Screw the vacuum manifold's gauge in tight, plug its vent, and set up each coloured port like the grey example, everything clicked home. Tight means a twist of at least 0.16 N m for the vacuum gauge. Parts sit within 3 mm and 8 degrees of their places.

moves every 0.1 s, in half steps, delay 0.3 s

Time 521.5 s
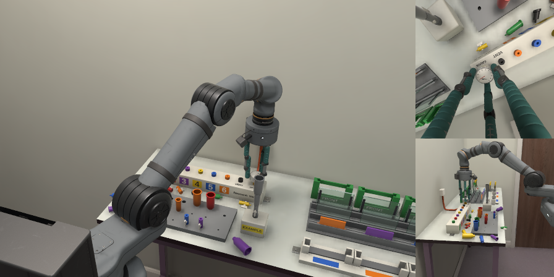C530 R546681510500600500404500528044e507598465

R500500500498604500500
R500500500500604500500
R500500500500604502500
R500500500498602502500
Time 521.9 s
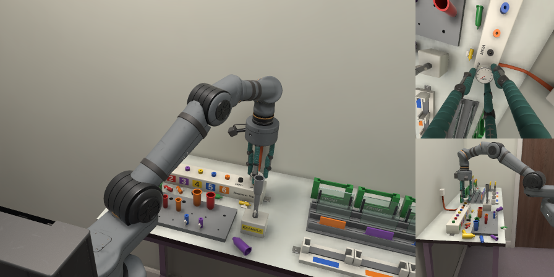C530 R546681510500600500450500587044e505600467

R500500500500604502500
R500500500500602500500
R500500500500604500500
R500500500500604502500
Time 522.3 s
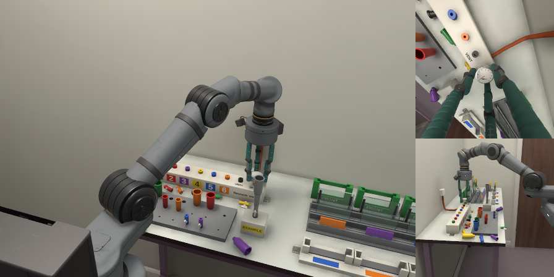C530 R546681510500600500525500597044e504601468

R500500500500604502500
R500500500500602500500
R500500500498604502500
R500500500500602502500
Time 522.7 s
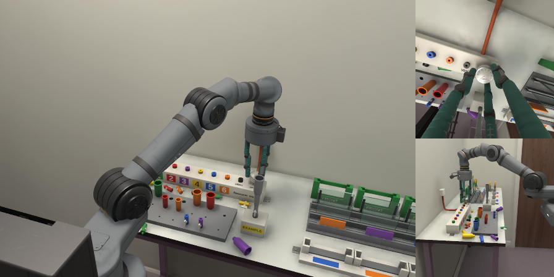C530 R546681510500600500585500552044e503604469

R500500500500604500500
R500500500498602500500e497526506
R500500500500602502500
R500500500500604502500
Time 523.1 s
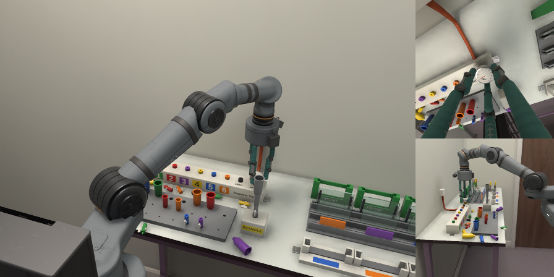C530 R546681510500600500598500478044e502607470

R500500500500590502500
R500500500500552502500
hold
hold
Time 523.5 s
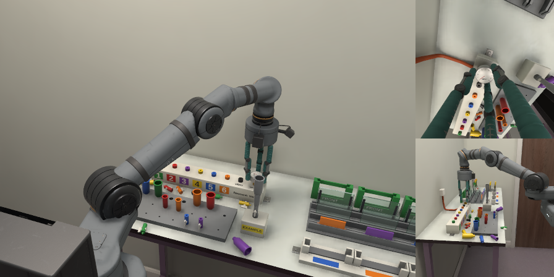C530 R546681510500600500556500417044e501612471

R500500500500500502510
hold
hold
hold
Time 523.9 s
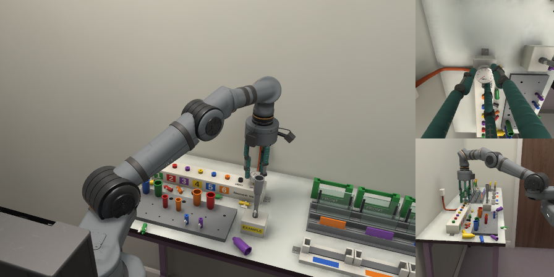C530 R546681510500600500543500410044e501612471

R500500500500498500500
R500500500500470500500
R500500500500430500500
R500500500500404500500
